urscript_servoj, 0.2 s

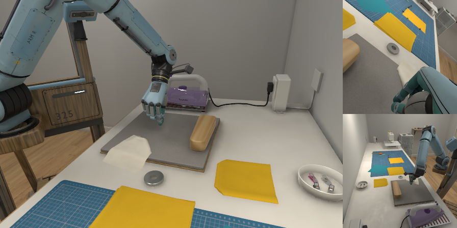R joints -54 37 36 107 134 -80 -19, 416 398 75, 0 0 -100, 68 -73 0, 0, tips 15 41 124, 17 52 126, 7 44 70, -10 40 62, -21 39 56. Torso joints 523. Camera 1050 135 412, -82 40 -42, 46 89 -5
servoj([-0.9364, 0.6534, 0.6363, 1.8659, 2.3336, -1.3943, -0.3337])
rq_move(255)
set_thumb([0.015, 0.041, 0.124])
set_index([0.017, 0.052, 0.126])
set_middle([0.007, 0.044, 0.070])
set_ring([-0.010, 0.040, 0.062])
set_little([-0.021, 0.039, 0.056])
set_torso([0.523])

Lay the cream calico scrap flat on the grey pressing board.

servoj([-0.8573, 0.5851, 0.6362, 1.9993, 2.3151, -1.3146, -0.3390])
set_thumb([0.016, 0.046, 0.123])
set_index([0.018, 0.047, 0.125])
set_middle([0.007, 0.044, 0.068])
set_ring([-0.010, 0.041, 0.061])
set_little([-0.021, 0.040, 0.055])
